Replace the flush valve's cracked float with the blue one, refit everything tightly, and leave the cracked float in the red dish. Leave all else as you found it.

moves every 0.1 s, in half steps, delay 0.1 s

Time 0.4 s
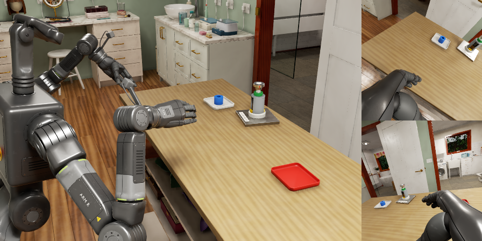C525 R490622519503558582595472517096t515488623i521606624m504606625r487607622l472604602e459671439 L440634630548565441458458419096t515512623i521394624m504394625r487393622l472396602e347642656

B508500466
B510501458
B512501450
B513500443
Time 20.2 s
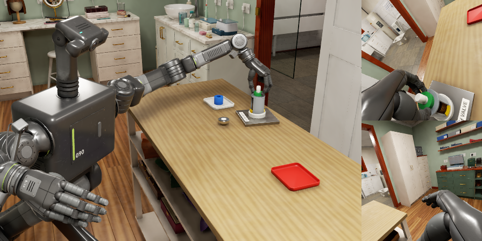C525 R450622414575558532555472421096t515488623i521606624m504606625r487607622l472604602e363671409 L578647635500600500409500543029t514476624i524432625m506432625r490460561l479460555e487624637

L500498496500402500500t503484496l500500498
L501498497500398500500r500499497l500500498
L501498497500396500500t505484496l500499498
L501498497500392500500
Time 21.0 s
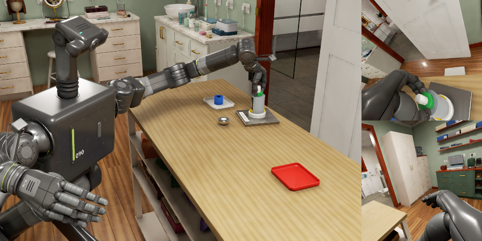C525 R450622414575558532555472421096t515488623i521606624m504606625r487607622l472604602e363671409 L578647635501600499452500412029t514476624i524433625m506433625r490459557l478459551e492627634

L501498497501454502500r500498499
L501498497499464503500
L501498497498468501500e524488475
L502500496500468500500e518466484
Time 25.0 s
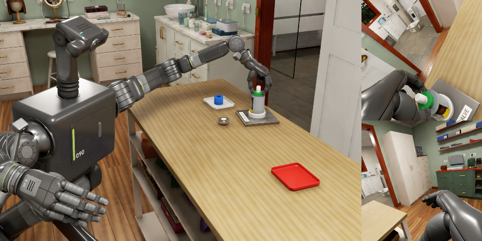C525 R450622414575558532555472421096t515488623i521606624m504606625r487607622l472604602e364671409 L578647635500600500401500517029t514476624i524432625m506432625r490460564l478460557e483624640

L500496496500392500500t504484496r500500497l501499498
L500496496500390500500r500500497l501499498
L501496494500386500500i498510497r500500497l500500498
Re500498500 L502498496500384500500l500500498e562462456
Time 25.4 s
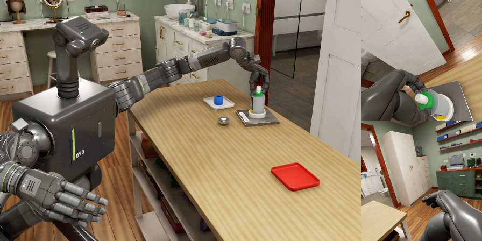C525 R450622414575558532555472421096t515488623i521606624m504606625r487607622l472604602e364671409 L578647635500600499418500443029t514476624i525432626m507433625r490460561l479460555e483624640

L502498496499382503500r500499497l500500498
L501496497499384503500
L502498496501388502500t504487498i499506499m500504499r500500499e580456416
L502496496501400502500t501496500i500502500m500501500r500501501
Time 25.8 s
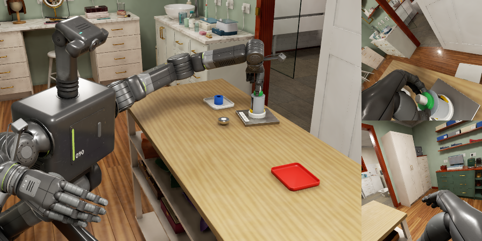C525 R450622414575558532555472421096t515488623i521606624m504606625r487607622l472604602e364671409 L578647635501600499476499403029t513477624i524433625m506434625r491459558l479460553e496616629

L502496496501416502500t501500500i500499500m500499500l500500501
L502498496499428503500t501501500i500498500m500499500
L501498497498454501500t502502500i500497500m500498500
L498496497498486501500t502502500i500497500m500498500
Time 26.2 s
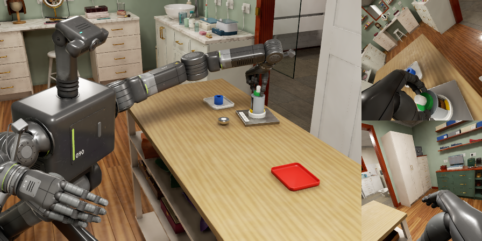C525 R450622414575558532555472421096t515488623i521606624m504606625r487607622l472604602e364671409 L578647635501600500543500410033t512479624i524431626m506430625r491460559l479460553e510611612

L496496498500528500500t501506500i500492500m500494499r500500502l500500501
L496496498500558500500t501507500i500490500m500489499l500501503e454504569
L496498500500574500500t501505500m500490499r499499504l501502503
L497498499500588500500m500495500r499499504l501502503
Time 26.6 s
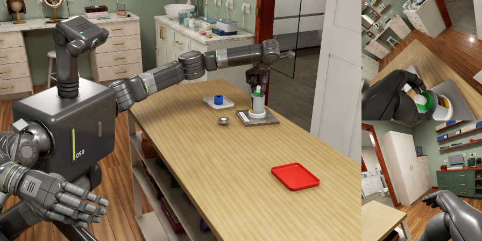C525 R450622414575558532555472421096t515488623i521606624m504606625r487607622l472604602e364671409 L578646635500600500520500402047t514485624i524422626m506422625r491460561l478460555e507611616

L499498498500604500500t501501500m500500501l501501502
L499498498500612500500r500500502l500500502
L498498497499614498500r500500502
L498498497499616498500
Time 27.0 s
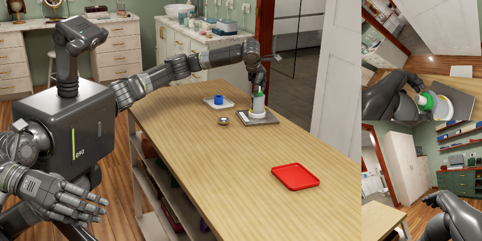C525 R450622414575558532555472421096t515488623i521606624m504606625r487607622l472604602e364671409 L578647635500600500457500410051t515486624i524420626m506420625r490460564l479462558e493618633

L499496498500614500500l500499501
L499496498500610500500r500500501
L500498500499608498500e481516512
L500498500499606498500
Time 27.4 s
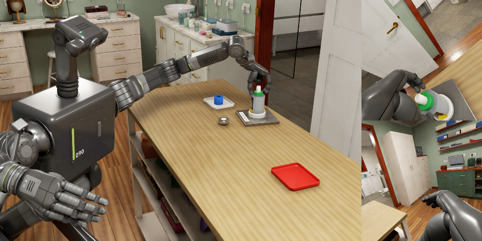C525 R450622414575558532555472421096t515488623i521606624m504606625r487607622l472604602e364671409 L578646635500600500402500480051t515486624i524420626m506420626r490460566l478461559e482625641

L502498499499604498500
L502496496499598498500t500495500i499505500m500506500
L501496497500588500500e550462466
L499496498502580499500t500495500i500505500m500506500
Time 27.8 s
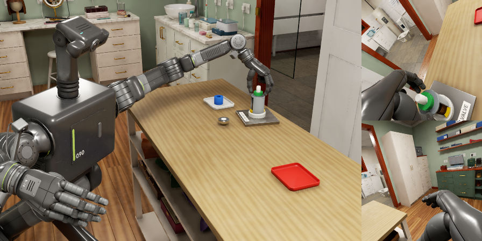C525 R450622414575558532555472421096t515488623i521606624m504606625r487607622l472604602e364671408 L578647635500600499410501543050t515486624i524421626m506421626r490460566l478461559e485623639

L498498497502562499500t500496500i500506500m500506500
L498500497500532500500t500496500i500506500m500506500
Lt500496500i500506500m500506500
Lt500496500i500506500m500506500
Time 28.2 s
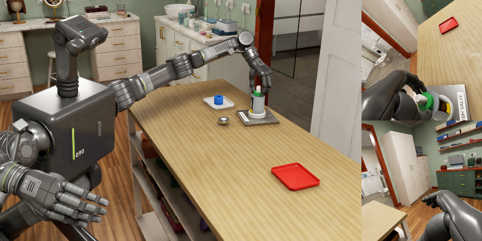C525 R450622414575558532555472421096t515488623i521606624m504606625r487607622l472604602e364671409 L578647635500600499436501577034t515479624i524430626m506430626r490460566l478461559e495617631

Lt500496500i500503500m500501500
L498498501503482501500t501495499i500504499m500504498r500500499
L498498501501454502500t501488497i499506498m500507497r500500497l501500498
L497498499500432500500t502483495i499509497m499510496
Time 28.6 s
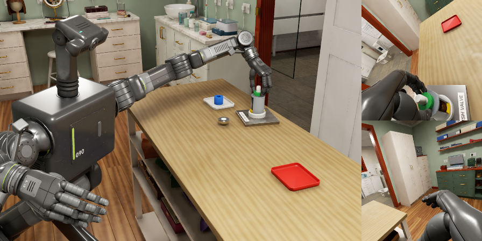C525 R450622414575558532555472421096t515488623i521606624m504606625r487607622l472604602e363671409 L578647635500600500429500571031t514478624i524432626m507432626r490460566l478461559e494617632

L497496499499418498500t502484496r500500497l501500497
L499496498499408498500t503483496i499510498m499510497r500500497
L499496498500400500500i498510498l501500498
L498496497500398500500r500500497l500500498
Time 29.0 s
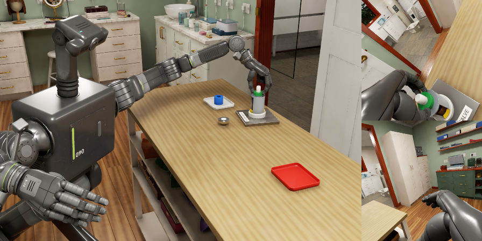C525 R450622414575558532555472421096t515488623i521606624m504606625r487607622l472604602e363671409 L578647635500600500402500518029t514476624i525432625m506433625r490460562l479461556e483623640

L498496497500396500500
L500498496500390500500r500499497l500500498
L501498497500386500500
L501496497500384500500t504484496r500499497l500499498
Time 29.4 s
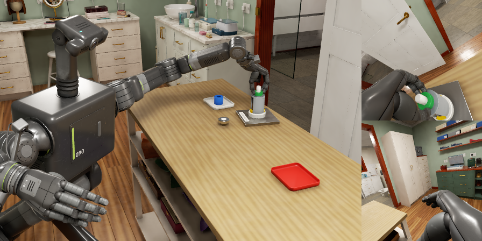C525 R450622414575558532555472421096t515488623i521606624m504606625r487607622l472604602e364671409 L578647635501600499417500445029t514476624i524432626m505433625r490459559l479461554e483623640

Re500502500 L501498497499384503500e573464444
L501498497499382503500
L501496497499384503500t503487497i499507498m500506498r500499499
L501498494501400502500t501495499i500502499m500502499r500499500
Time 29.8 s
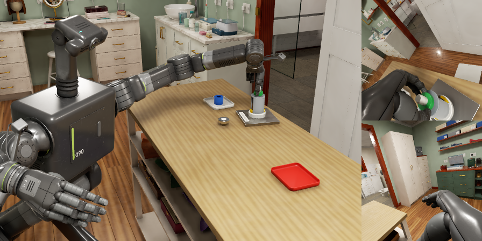C525 R450622414575558532555472421096t515488623i521606624m504606625r487607622l472604602e364671409 L578646635501600499475499403029t514477624i524433626m505434625r490459557l478460552e496617630

L501498494499416503500t501500500i500499500m500499500r500500501e564472414
L500500496499426503500t501501500i500498500m500499500e556468410
L501496497500450500500t502502500i500498500m500499500
L501496497500484500500t501502500i500497500m500498500
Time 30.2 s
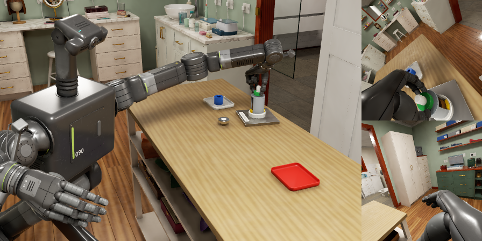C525 R450622414575558532555472421096t515488623i521606624m504606625r487607622l472604602e364671410 L578647635500600500542500409033t513479624i524431625m505431626r490459558l478460552e510611612

L499496498500524500500t501505500i500493500m500494499r500501501l500500501
L497496499500556500500t501508500i500490500m501489499r500501504l500501504
Re499500498 L496496500500572500500t501506500m501488499l500501503e443508581
L496498500498588501500m501494500
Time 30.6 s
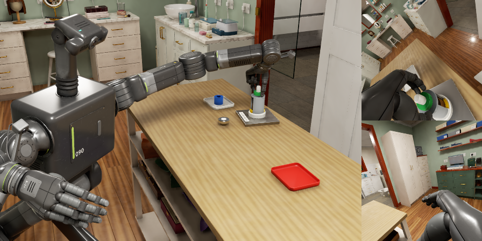C525 R450622414575558532555472421096t515488623i521606624m504606625r487607622l472604602e363671410 L578646635500600500521500402047t514484624i524422626m506422625r490460560l478460555e507612616

L498498497497602499500m500500501r500500502l501501503
L499498498499612498500r500500502
L497496499501616497500m500502500
L497496499500614500500r500500502l500500502
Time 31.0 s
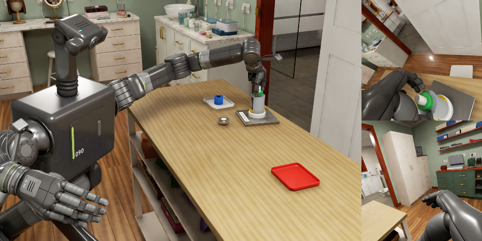C525 R450622414575558532555472421096t515488623i521606624m504606625r487607622l472604602e363671410 L578647635500600500449500414052t515486624i524420625m506420626r490460563l479461558e493617632

L499496498500614500500r500500502
L501498497499612498500e461528525
L499498498499608498500r500500502
L501496497499604498500
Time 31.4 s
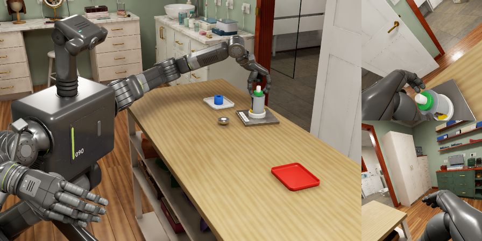C525 R450622414575558532555472421096t515488623i521606624m504606625r487607622l472604602e363671409 L578647635500600500402500478051t515486624i524420625m506420625r490460565l479461559e482624641

L502496499499602498500
L502498499499598498500t500496500i500505500m500504500
L499498498502588499500t500495500m500505500
L499496498502582499500i500505500m500505500
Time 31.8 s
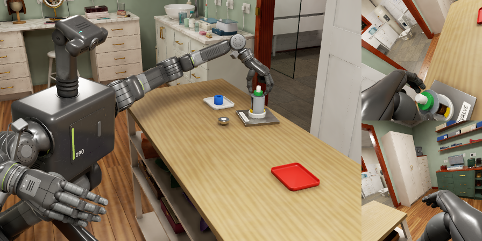C525 R450622414575558532555472421096t515488623i521606624m504606625r487607622l472604602e363671409 L578646635500600499412500547048t515485624i524422625m506422625r490460566l479461559e485623639

L501496497500566500500t500496500i500505500m500505500e561460447
L500498496500538500500t500497500i500505500m500505500
L499498498t500497500i500505500m500505500
Lt500497500i500505500m500505500
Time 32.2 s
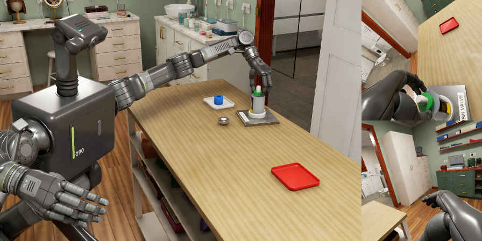C525 R450622414575558532555472421096t515488623i521606624m504606625r487607622l472604602e363671410 L578646634500600499436500577037t515480624i524428625m506429625r490460566l479461559e495616631

L499496498500488500500t500497500i500505500m500505500
L499498498500460500500t500496500i500503500m500505500
L497498499502434499500t501498500m500501500
L496498500502420499500t502491499i499504499m500503499r500500498l500499499
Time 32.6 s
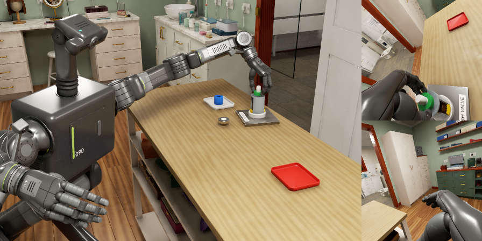C525 R450622414575558532555472421096t515488623i521606624m504606625r487607622l472604602e363671410 L578646634500600500423500564032t514479624i524432626m506432626r490460566l479461559e492618634

L497498499500410500500t502485497i499507498m500507497r500500497l501500497e450534534
L500498500500402500500t502484496i498508497m500509496l501499497
L500498500500398500500t502484496i498511497m499511496r500500497
L499498498500396500500r500500497l501500498
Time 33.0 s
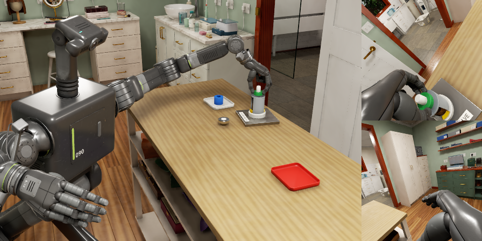C525 R450622414575558532555472421096t515488623i521606624m504606625r487607622l472604602e363671409 L578646635500600500400500503029t515476624i524432625m507432625r491460563l479461557e482624641

L499498498500392500500t501484496i499510498l500500498
L499498498500386500500r499500497l500500498
Re498500501 L499498498500384500500e556468462
L499498498500384500500r500500497l500499498
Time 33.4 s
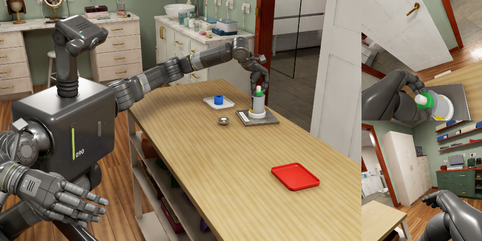C525 R450622414575558532555472421096t515488623i521606624m504606625r487607622l472604602e363671409 L578646635500600499427500431029t515476624i524433625m506432625r490460560l479460554e485623639

L499498498500384500500
L499498498499384503500t501486497i498508498m500509497e578456417
L499498498499398503500t501494499i499503499m500504499r499500500
L499498498500412500500t501500500i500499500m500499500r499500501l500501501
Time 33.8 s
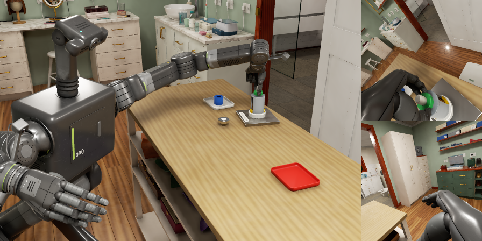C525 R450622414575558532555472421096t515488623i521606624m504606625r487607622l472604602e363671409 L578646635500600499491499400029t515477624i524433625m506432625r491460558l479460553e500614626

L498498497500424500500t500501500
L498498497500448500500t500502500i500498500m500498500r500500501
Lt500502500i500498500m500498500
L499496498500516500500t500504500i500495500m500496500r500500501
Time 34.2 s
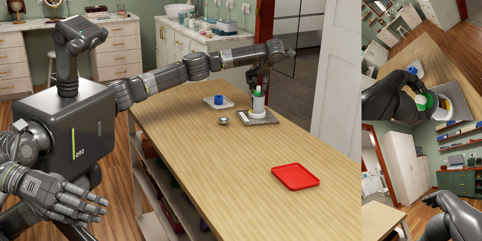C525 R450622414575558532555472421096t515488623i521606624m504606625r487607622l472604602e363671409 L578646635500600500544500410033t515478624i524431626m506430626r490460559l478460554e511611610

Re500498500 L497496499500550500500t500509500i499488499m500490499r500500502l500500503e460500561
L498496501500568500500t500506500m500490499l501500504
L497498499500584500500i499494500m500494500r500500502
L497498499499602498500m500499500r500500502l501501502
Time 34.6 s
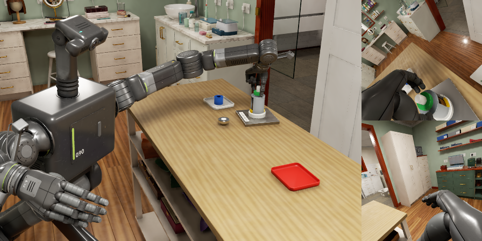C525 R450622414575558532555472421096t515488623i521606624m504606625r487607622l472604602e363671409 L578646635500600500510500401051t514486624i524419625m506419625r490460561l478461557e505611619

L497496499499612498500r500500502l500500502
L497496499499614498500i500501500r500500502
L499498498500614500500r500500502
L499498498500614500500r500500502l500500501
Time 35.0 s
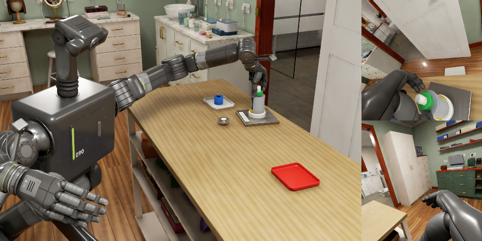C525 R450622414575558532555472421096t515488623i521606624m504606625r487607622l472604602e363671409 L578646635500600500444500417051t514486624i523419625m506420625r490460563l478461559e490619635

L501496497499612498500
L500496500499608498500r500499501
L500498500499606498500
L502498499499602498500
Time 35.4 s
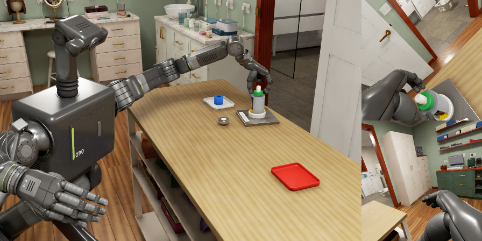C525 R450622414575558532555472421096t515488623i521606624m504606625r487607622l472604602e363671409 L578646635500600500401500484051t514486624i523420625m506420625r490460565l478461560e481625641

L502498499499598498500t501497500i500503500m500503500
L501498497500590500500t501495500i500505500m500505500
L499496498502582499500
L501496497502572499500t500496500i500505500m501504500
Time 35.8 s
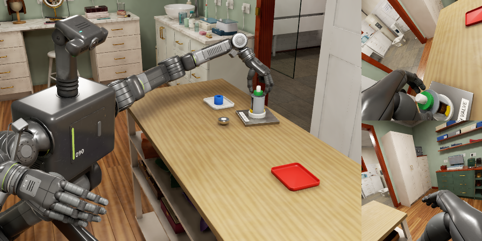C525 R450622414575558532555472421096t515488623i521606624m504606625r487607622l472604602e363671409 L578646635500600499418500557045t515483624i523423625m506423625r490460566l478461560e487621638

L501498497499544498500t500497500i500505500m501504500
Lt500497500i500505500m500504500
Lt500497500i500505500m500504500
L497496499t500496500i500505500m500504500
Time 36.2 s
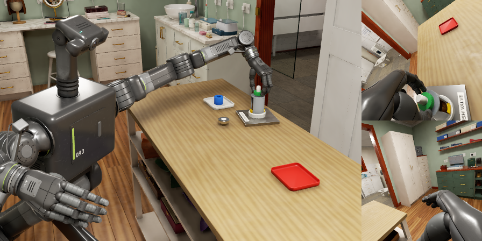C525 R450622414575558532555472421096t515488623i521606624m504606625r487607622l472604602e363671409 L578646635500600499436501577036t515480624i523429625m506428625r490460566l478461560e496616630

Li500505500m500504500
L499498498503492501500t500501500i501500500m500504500
L499498498503466501500m500505500
L497498499500440500500t500499500i500502500m500499500
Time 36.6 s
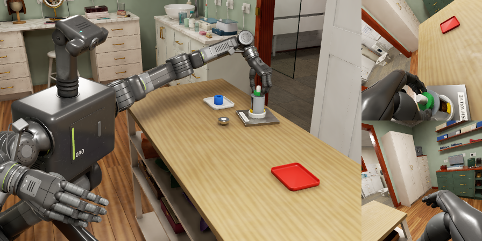C525 R450622414575558532555472421096t515488623i521606624m504606625r487607622l472604602e363671409 L578646634500600500432500574032t515479624i524431626m506432625r490460566l478461560e495617631

L497496499499422498500t501490499i499505499m500501499r500500499l501500499
L497496499500410500500t502484497i499508498m500504498r500500497l501500497
L499498498500400500500t501487497m500506498
L501498497500396500500t501486497i498509498m499507498r500500497
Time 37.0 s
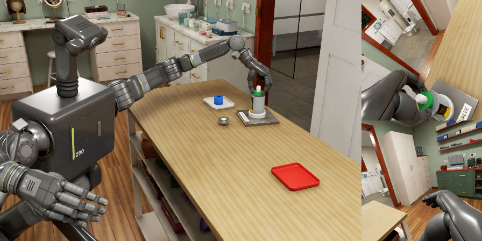C525 R450622414575558532555472421096t515488623i521606624m504606625r487607622l472604602e363671409 L578646635500600500406500533031t515477624i524432626m507431625r490460565l479461559e484623640

L501496497500394500500t502485497i498509498m499508498r500500497l501499498
L501496497500392500500t503483496i498509498m499508497l501499498
L501498497500388500500r500500497l501499498
L501498497500384500500r500500497l500500498
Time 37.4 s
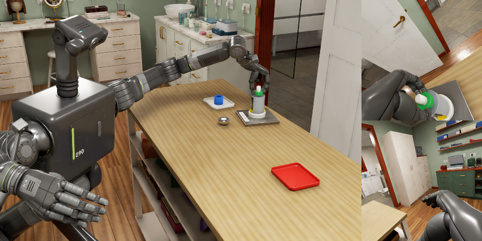C525 R450622414575558532555472421096t515488623i521606624m504606625r487607622l472604602e363671409 L578646635500600500413500450030t514477624i524432625m506432625r490460561l479460555e483623640

Re500498500 L501496497500384500500t502485497m500507498e568468450
L501496497500384500500t501493499i500504499m500503499r500499500
L500496500500386500500t501500500i500499500m500500501r500500502l500500501
L499498498501416502500t501501500m500499500
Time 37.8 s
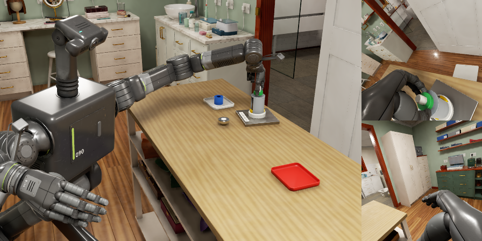C525 R450622414575558532555472421096t515488623i521606624m504606625r487607622l472604602e363671409 L578646635501600499478500402030t513478624i524433625m506432625r490459559l479460553e495618631

Lt501501500i500497500m500498500
L499496498498524501500t500502500i500497500m500498499
L497496499498576501500t500504500i500496500m500497500
L496496500500606500500t500509500i500490500m500490500r500500502l500500502
